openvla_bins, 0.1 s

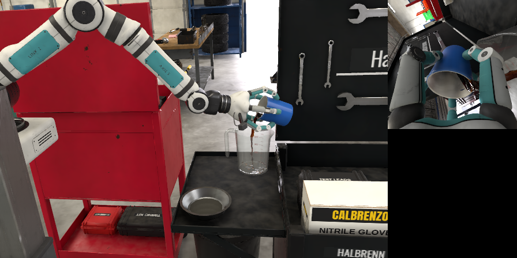R 253 -61 1174, 97 11 22, -20 -14 97, 71, tips 0 -43 146, 43 -13 146, 26 36 146, -25 35 146, -41 -13 146. Camera 1581, -6 -92 -38

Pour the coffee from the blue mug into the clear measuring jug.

127 127 128 128 130 122 91 128 128 128 128 128 128 128 128 128 128 128 128 128 128 128
